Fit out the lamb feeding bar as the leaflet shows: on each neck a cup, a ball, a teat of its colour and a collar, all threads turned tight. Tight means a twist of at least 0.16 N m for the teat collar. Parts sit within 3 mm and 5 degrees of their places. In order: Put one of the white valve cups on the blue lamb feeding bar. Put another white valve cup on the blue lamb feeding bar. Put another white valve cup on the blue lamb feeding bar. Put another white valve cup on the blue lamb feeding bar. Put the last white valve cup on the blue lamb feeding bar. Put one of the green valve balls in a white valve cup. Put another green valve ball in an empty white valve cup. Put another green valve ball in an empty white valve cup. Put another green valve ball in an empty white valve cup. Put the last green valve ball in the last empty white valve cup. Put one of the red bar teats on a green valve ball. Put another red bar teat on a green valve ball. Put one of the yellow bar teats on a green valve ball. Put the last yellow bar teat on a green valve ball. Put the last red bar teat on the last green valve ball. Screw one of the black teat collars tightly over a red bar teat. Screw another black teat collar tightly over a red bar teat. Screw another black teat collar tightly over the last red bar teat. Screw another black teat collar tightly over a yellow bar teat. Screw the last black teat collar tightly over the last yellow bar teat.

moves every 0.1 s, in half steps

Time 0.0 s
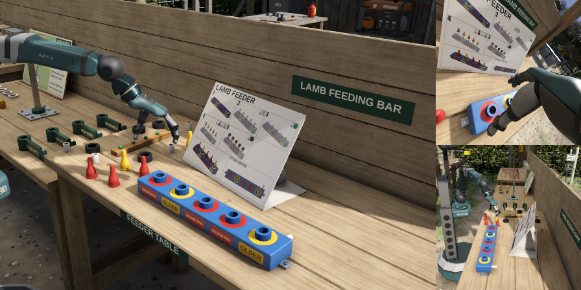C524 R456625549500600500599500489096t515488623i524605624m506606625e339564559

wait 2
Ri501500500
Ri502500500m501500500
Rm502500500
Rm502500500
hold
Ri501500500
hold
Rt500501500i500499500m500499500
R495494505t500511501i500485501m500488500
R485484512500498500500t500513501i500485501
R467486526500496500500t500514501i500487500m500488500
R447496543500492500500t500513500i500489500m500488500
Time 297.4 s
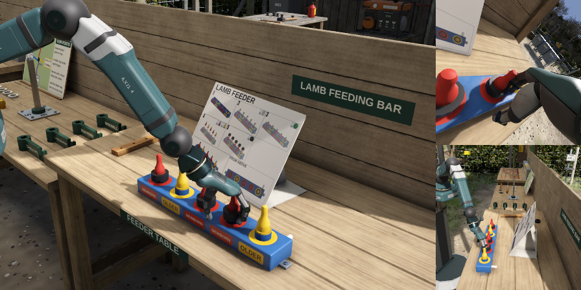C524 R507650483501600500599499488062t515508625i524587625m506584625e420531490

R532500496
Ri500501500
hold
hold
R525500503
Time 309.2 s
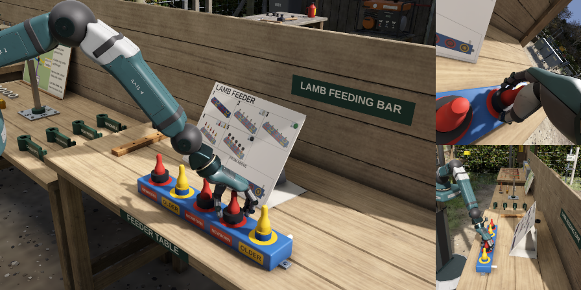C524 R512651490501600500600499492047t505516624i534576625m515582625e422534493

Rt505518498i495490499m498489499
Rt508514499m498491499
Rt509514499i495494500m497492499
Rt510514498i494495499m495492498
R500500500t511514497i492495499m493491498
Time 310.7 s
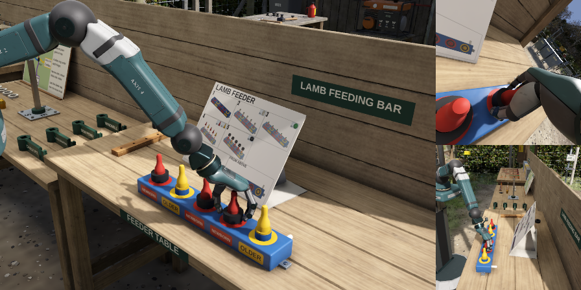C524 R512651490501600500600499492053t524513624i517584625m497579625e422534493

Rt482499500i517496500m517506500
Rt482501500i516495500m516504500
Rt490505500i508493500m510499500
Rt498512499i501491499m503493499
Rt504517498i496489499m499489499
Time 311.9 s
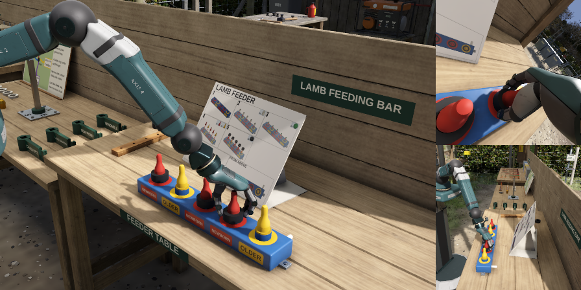C524 R512651491501600500600499493045t511517624i525576625m508579626e422534494

Rt513517497i491495499m493487498
Rt513517497i492495499m494487498
Rt509515498m497489498
Rt508510499i497497500m498494499
Rt509501500i498503501m497500500
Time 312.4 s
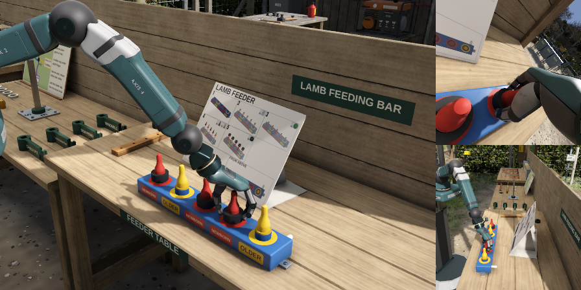C524 R512651491501600500600499493046t516516624i515579625m498575626e422534494

Rt511497500i499506500m497503500
Rt506497500i501505500m499503500
Rt497496500i505503500m503504500
Rt492497500i509500500m507505500
Rt491498500i509499500m508504500
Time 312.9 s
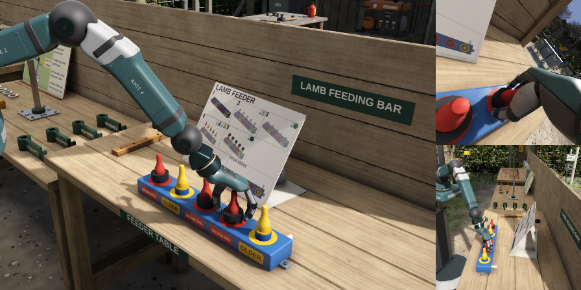C524 R512651490501600500600499492054t523512624i517584625m498579626e422534493

Rt501500500i499500500m499499500
Rt498499500i501500500m502501500
Rt497499500m504502500
Rt495497500i503501500m504504500
R500484500t497491500i501507500m503509499
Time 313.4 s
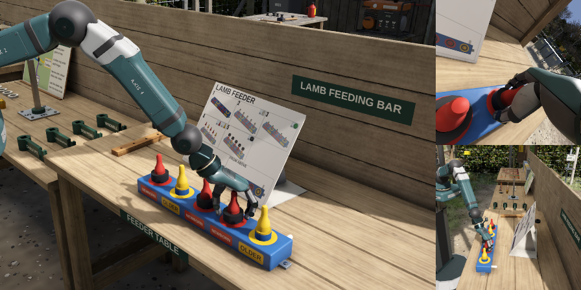C524 R512651490501600500600499492058t516510625i523584625m505583626e422534493

R498464500t499492500
R491436509500498500500i500505500
R485414524500496500500
R471412544500492500500
R457424562500490502500
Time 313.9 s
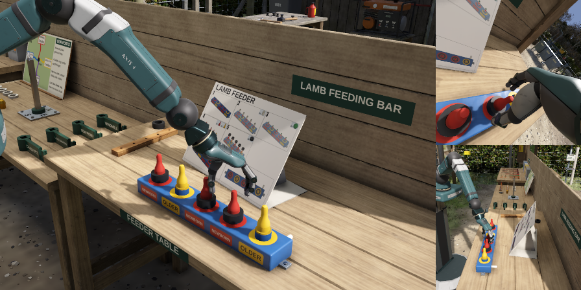C524 R508634495501600500600499495073t515503625i524591626m506591625e415521496

R447444577500486502500
R440460588500484502500
R437474594500482502500
R435484597500482500500
R435494597500482500500
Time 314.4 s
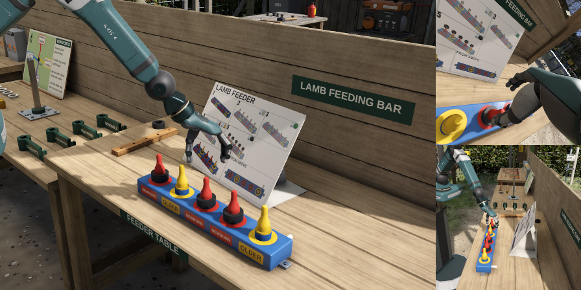C524 R492624517501600500600499510073t515502625i524591626m506591625e404507505

R436500599500480502500
R436504599500480502500
R434506599500480502500
R433508597500478502500
R434508599500478500500
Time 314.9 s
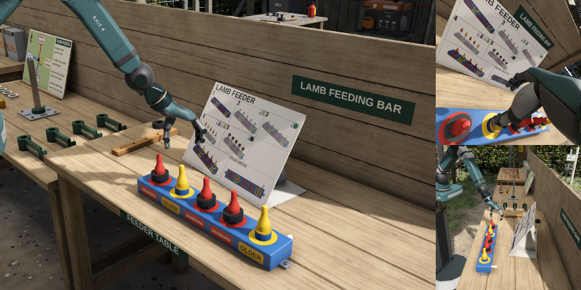C524 R475625542500600500596500529073t515502625i524591626m506591625e397502515

R434506599500476500500
R434506599500476500500
R433508597500476502500
R434506599500476502500
R434506599502476500500
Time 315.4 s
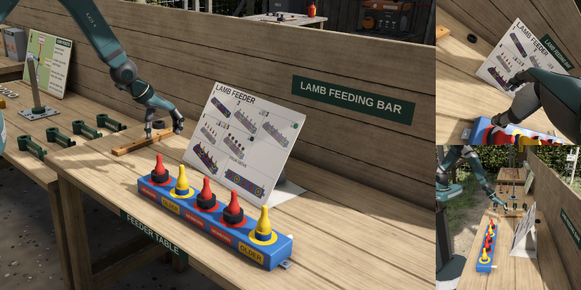C524 R458627567500600499587500549073t515502625i524591626m506591625e391501525

R432508599502476500500
R431510597500476502500
R433512597500476502500
R431516597500476500500
R431518597502476500500
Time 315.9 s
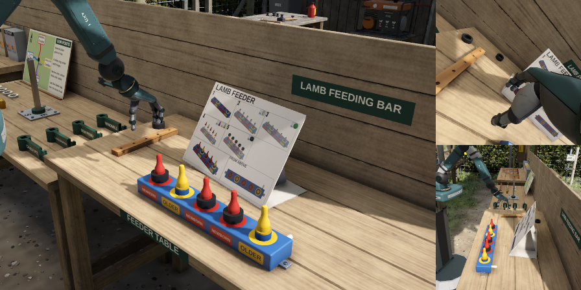C524 R442629589500600499575500566073t515502625i524591626m506591625e386503537

R437524592500478500500
R440530586500480500500
R450536571500484500500
R462538553502488500500
R476534531
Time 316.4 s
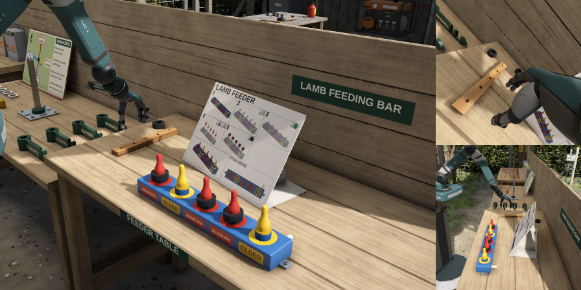C524 R427638611500600499561500579073t515502625i524591626m506591625e383511549

R486528516500496500500
R495518505500498500500
hold
hold
hold
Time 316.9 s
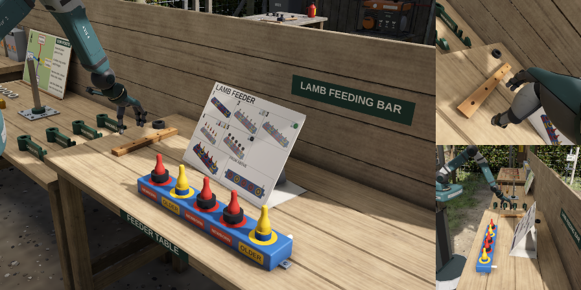C524 R425642613500600500560500580073t515502625i524591626m506591625e384514552

B502500499
B512500495
B527500487
B542499480
B550499475
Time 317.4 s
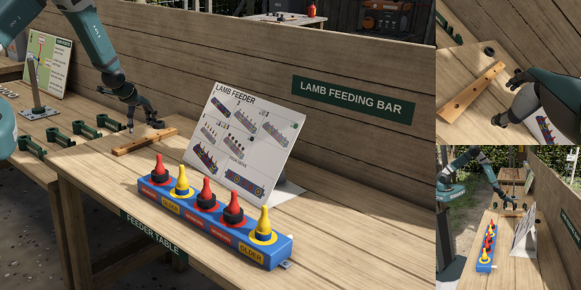C524 R438642614500600500563500578073t515502625i524591626m506591625e395514555

B551499476
B545499479
B532499484
B516500492
hold
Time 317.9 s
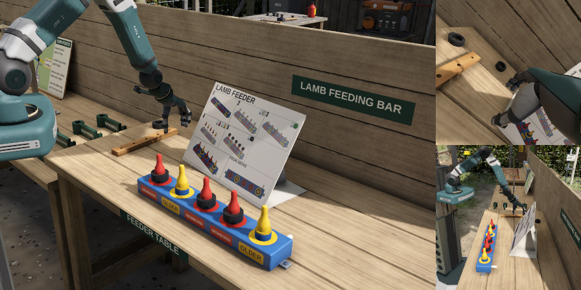C524 R465643616500600500568501574073t515502625i524591626m506591625e417514559

hold
hold
hold
hold
hold
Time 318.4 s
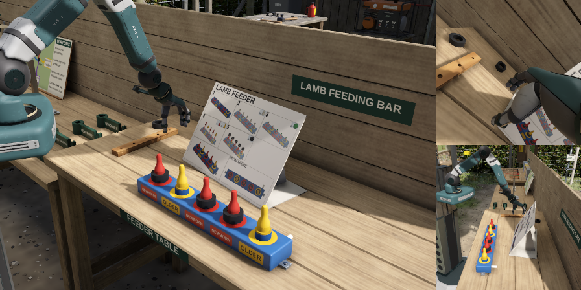C524 R464642615500600500568500574073t515502625i524591626m506591625e417514559

R495488511500498500500
R491480525500496500500
R482482553500490500500
R473492574500486500500
R469504590500484500500
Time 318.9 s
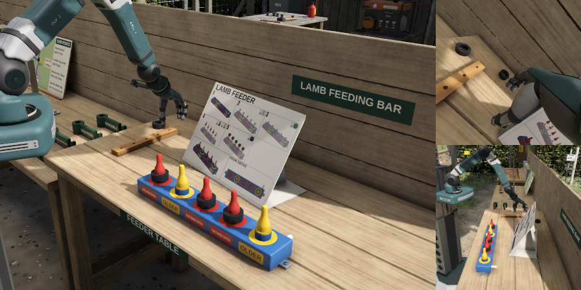C524 R460639626500600500562500578073t515502625i524591626m506591625e413514562

R468512597500484500500
R466516599500484500500
R464518599502486500500
R464522597502486500500
R464524597502486500500
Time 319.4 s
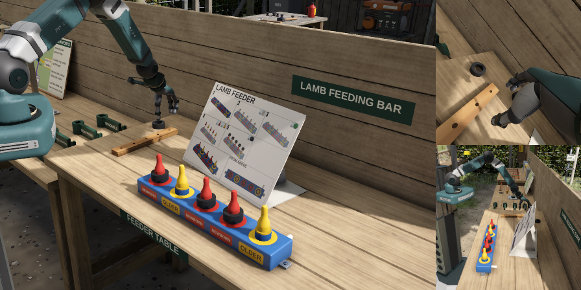C524 R452643651500600499551501586073t515502625i524591626m506591625e410525574

R466526597502488500500
R465528593502488500500
R468532587502490500500
R471532576502492500500
R477532561502492500500
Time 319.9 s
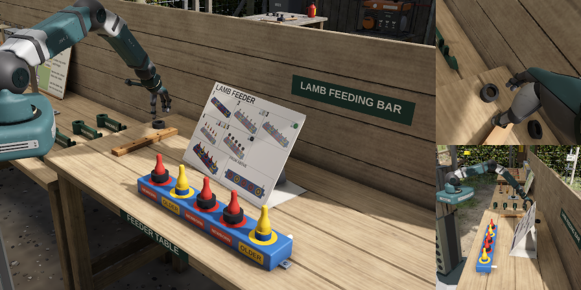C524 R443651675500600500542500591073t515502625i524591626m506591625e406544585

R483532544
R491528525502498500500
R496522513
hold
hold
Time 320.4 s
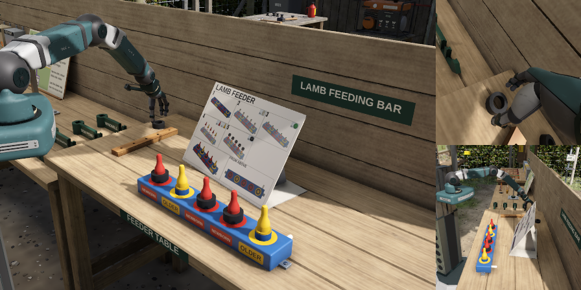C524 R441658682500600500539500592073t515502625i524591626m506591625e405554588

R500500498
hold
hold
R500500500
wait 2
R500518500t500504500i500496500m500495500
R500534502
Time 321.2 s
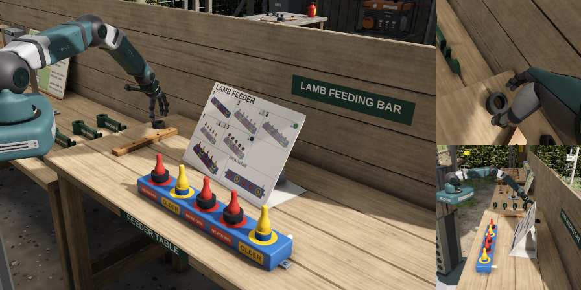C524 R441659682500600500539500592072t515503625i524590626m506590625e405555588

R500536502t500504500i500496500m500495500
R500526500t500504500i500495500m500495500
R500514498t500504500m500495500
Rt500504500i500495500m500495500
R500500500t500504500i500495500m500495500
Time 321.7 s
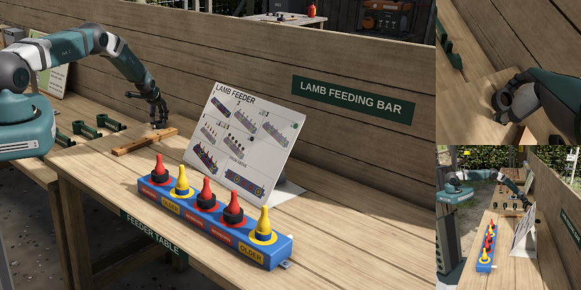C524 R441665682500600500539500592058t515509625i524583625m506582625e405560588

Rt500504500i500495500m500495500
Rt500504500i500495500m500495500
Rt500504500i500495500m500495500
Rt500499500i500495500m500499500
Rt500503500i500499500
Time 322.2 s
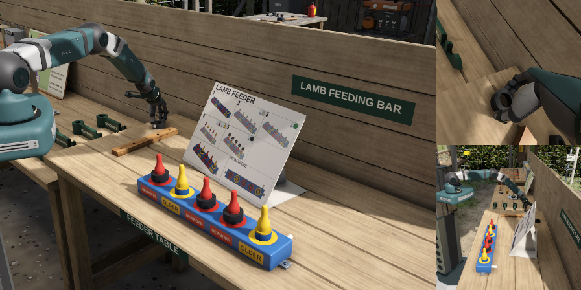C524 R441665682500600500539500592049t515512625i524576626m506576625e405560588

Rt501509499i500498499m500498499
Rt501515498i500496499m500495499
Ri499494499m500494499
Rt501514498i499492499m500493498
Ri499491499m500492499
hold
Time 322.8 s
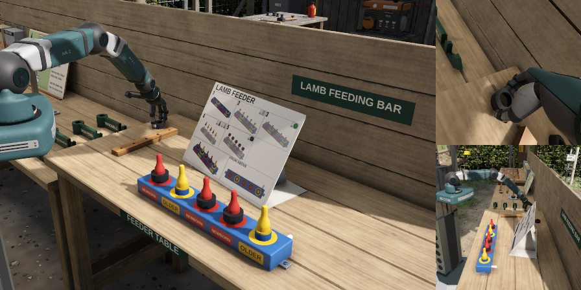C524 R441665682500600500539500592047t515514624i524576625m506576625e405560588

R500496500i499492499
R500478498
R501458492
R508442469500502500500
R513434442498504500500
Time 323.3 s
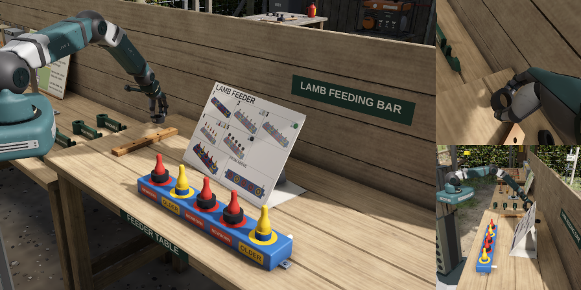C524 R442656678500600501540499591047t515514624i524576625m506575626e405551587

R518438417498508500500
R522448403500510500500
R523458394500512500500
R525464392498512500500
R527468390498514500500
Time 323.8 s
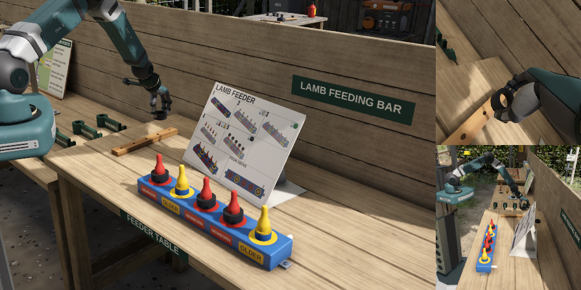C524 R447643651501600501549499587047t515514624i524576625m506575626e408526575

R525472390498514500500
R525474390498514500500
R526476388498516500500
R528478388498518502500
R528478388498518502500
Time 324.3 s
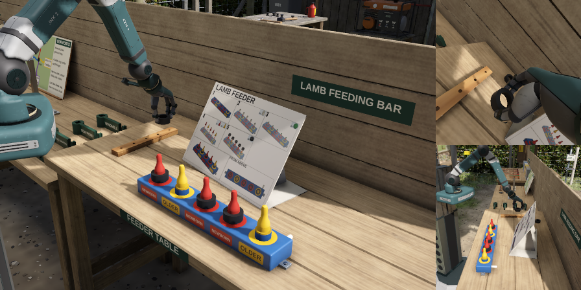C524 R454637623500600501561499579047t515514624i524576625m506575626e410511561

R528476388498518500500
R528476388498520500500
R528478388498520500500
R528478388498522500500
R528476386500524500500
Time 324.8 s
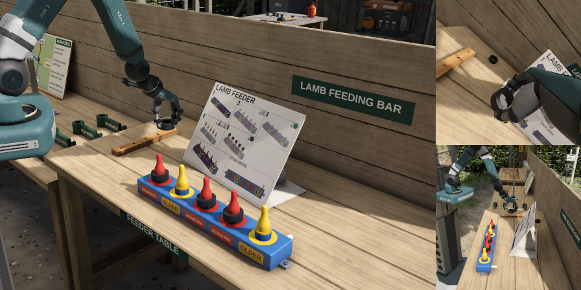C524 R460630594500600500575500566047t515514624i524576625m506575626e411501546

R528476386500524500500
R528476386498524500500
R530478385498526500500
R530478385498528500500
R530480385498528500500
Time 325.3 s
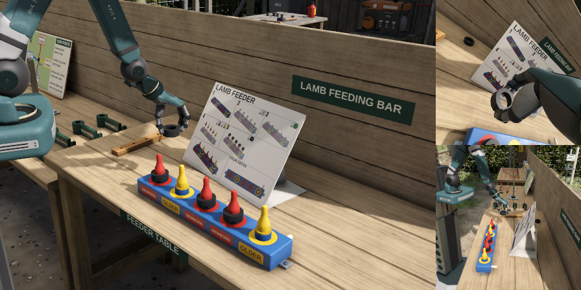C524 R466625567500600500587500549047t515514624i524576625m506575626e408493531

R530482383498530500500
R530486381500532500500
R528492382500532500500
R528498384498530500500
R525510394498526500500
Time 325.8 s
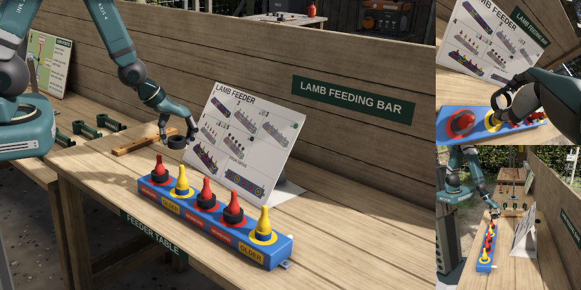C524 R473622536500600501598500520047t515514624i524576625m506575626e407490519

R521526411498522500500
R515546440498516500500
R510560467
R506566485
R503562494
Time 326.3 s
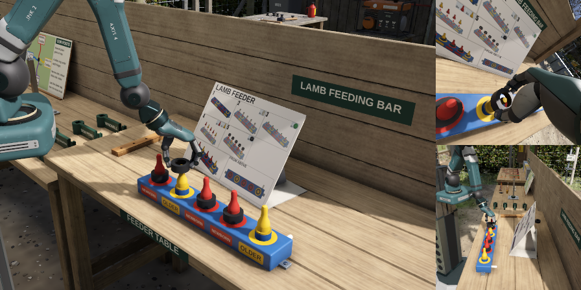C524 R476634525500600500599500511047t515514624i524576625m506575626e420498515

R500548496
R500530498
R500514500
hold
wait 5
R502500500
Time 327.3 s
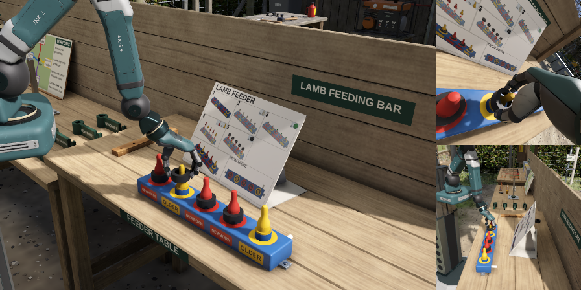C524 R476641525500600500599500511047t515514624i524576625m506575626e427503516

R504502500500502500500
R504504498
R502508498
R500510500
R500510500
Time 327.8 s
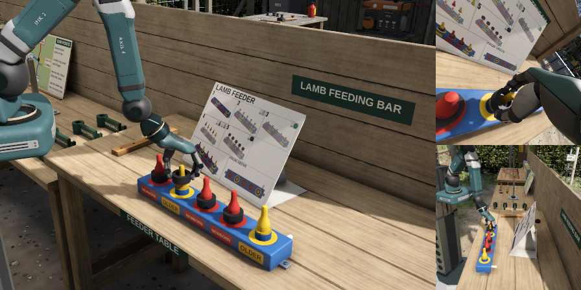C524 R477643525500600500599500511047t515514624i524576625m506575626e429504516

R500508500
R500510500
R500510500
R500510500
R500510500t500514498m500493497
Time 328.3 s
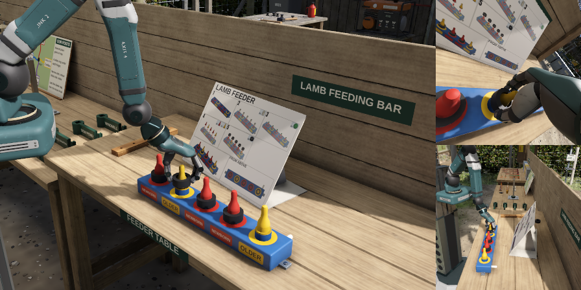C524 R477646525500600500599500511047t515514624i524576625m506575626e431506516

R500510500
R500510500
R500510500
R500508500
R500510500500500500500
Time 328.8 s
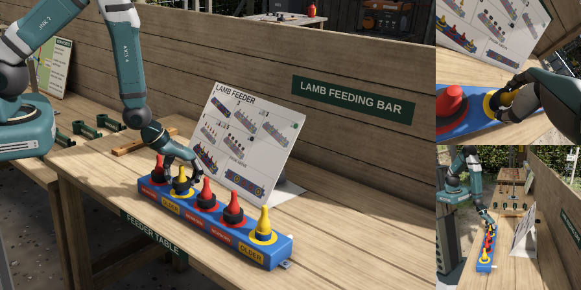C524 R477648525500600500599500511047t515514624i524576625m506575624e433509516

R500510500
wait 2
Rt501510499i499495499m500495499
R498500500t500503500i500498500m500498500
R496500499t500499500i500501500m500501500
R494502499t500497500i500503500m500503500
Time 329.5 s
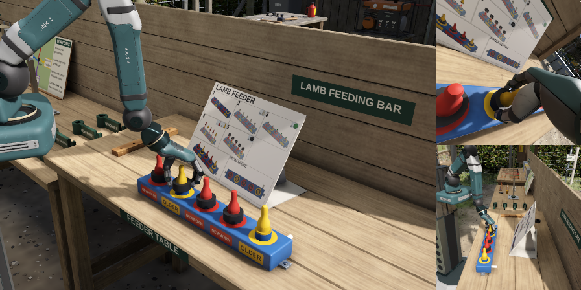C524 R477649525500600500599500511048t515513624i524577625m506576625e434509517

R488500499t500495500i500504500m500504500
R481498496t500494500i500508500m500508500
R484498482500504500500t500496500i499507500m500508500
R488500467500510500500t500499500i499504500m500505500
R485500462500510500500
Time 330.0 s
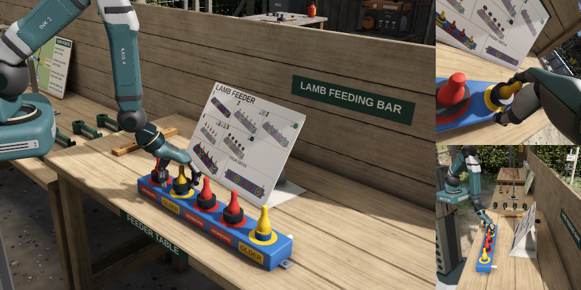C524 R474649521500600500600500507066t515508624i524590625m506587625e434509515

R482500466500508500500i499497500m500499500
R505500479i499495500
R538500495i499494500
R555500507i500496500
R553500518500496500500i501499500
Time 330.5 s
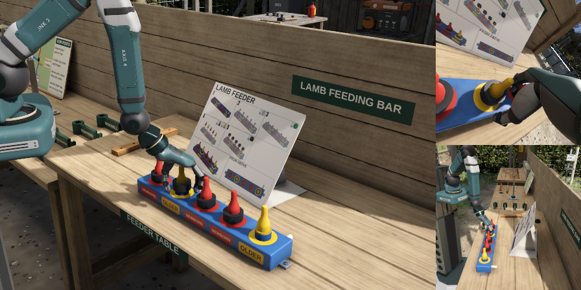C524 R478649518500600500600500504063t515508624i523586625m506586625e434510512

R523500525500492500500
R492500533500492500500
R483500540500490500500t503502500
R491500545500488500500t505503501
R508500545500490500500t506504501
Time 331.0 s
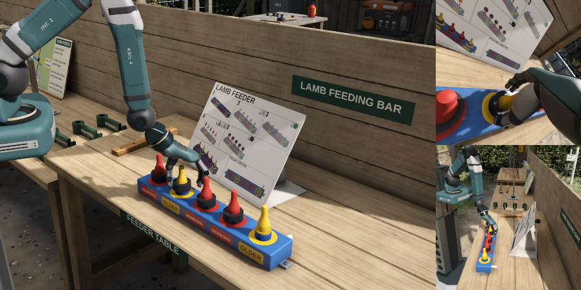C524 R479649527500600500599500512067t512504624i524585625m506586625e434510517

R513498541502492498500t506506501
R491498525502494498500t504508500
R461500509500496500500t501508500
R444500501t499503500
R447500498500498500500t498499500
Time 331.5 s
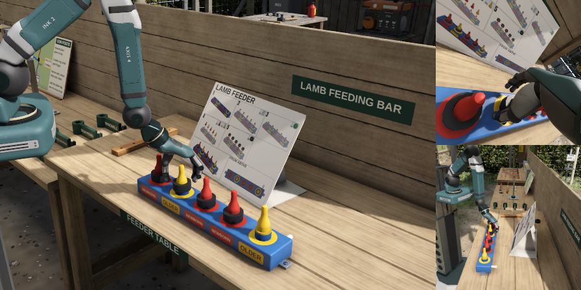C524 R473649532500600500598500517060t518511624i524585625m506586625e433509521

R479500491500502500500t498498500
R512502480500506500500t498498500m500497500
R520502467500510500500
R515502456500512502500m499495500
R506500453500514502500m498495500
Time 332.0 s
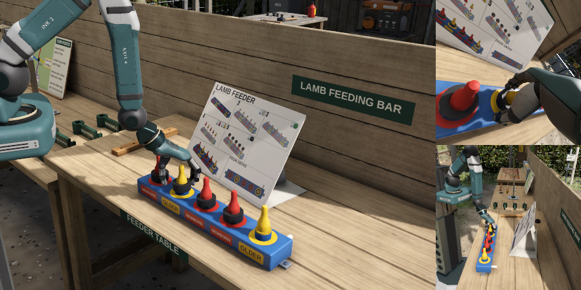C524 R474649526500600500599500512064t515508624i524586625m507589625e434509518

R498500454500512500500m498494500
R484500456500512500500
R481500462500510500500i499495500m500500501
R503500477m501502500
R536500496i499492501
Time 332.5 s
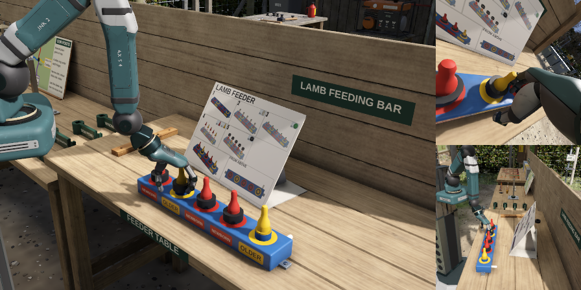C524 R472649517500600500600500503063t515508624i524589625m506584626e434509512

R555502507500498500500
R554502515500496500500i500500501
R523500523500494500500i500502500
R490498531500490500500
R483498540500488500500
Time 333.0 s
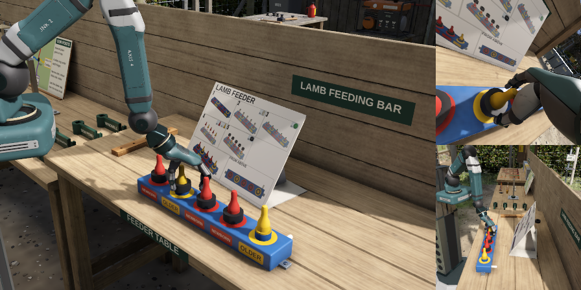C524 R480650522500600500600500508064t511506624i524585626m506585625e435510515

R493500545500488500500t505503500
R508500545502490500500
R513500541502492500500t505507500
R491498525500494498500
R461500509500496498500t501509500
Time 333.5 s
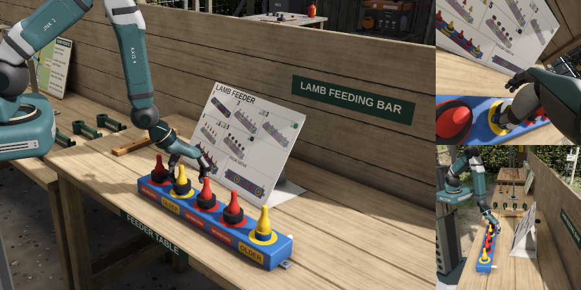C524 R479650532500600500599500517063t517507624i524585626m506585625e434511520

R444500501500498500500t500504500
R447500498t498499500
R479500491500502500500
R512502480500506500500t498497500
R520502467500510502500
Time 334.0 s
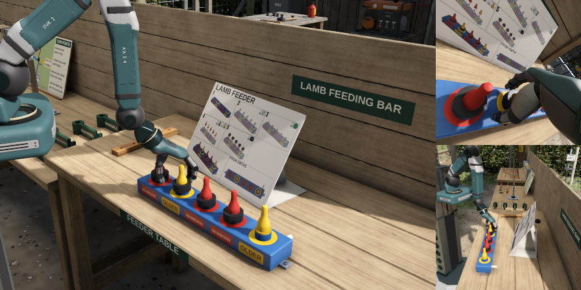C524 R472650530501600500599499516063t516509624i524585626m507589625e434510520

R515500456500512502500m499495500
R506500453500514500500m498495500
R498500452500512500500m499494500
R484500456500512500500m499496500
R481500462500510500500m501500500
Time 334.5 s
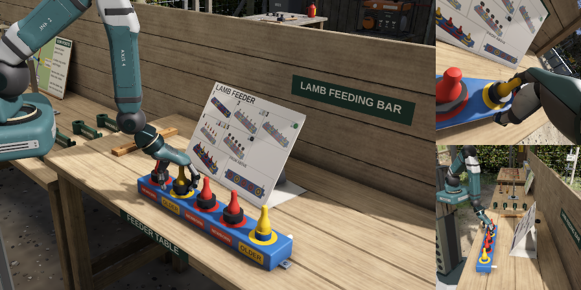C524 R473650520500600500600500506063t515508624i524590625m506583625e434509514

R503500477i500494500m500502500
R532500494i500493499
R530502500i500497499
R514500500i500501500m500501500
hold
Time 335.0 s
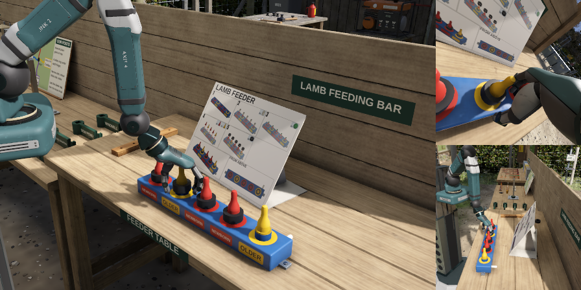C524 R477650517500600500600500503061t515508624i524584625m506585625e435510512

hold
R525500507500498500500
R544500517500496500500
R523500525500492500500
R490500533500490500500
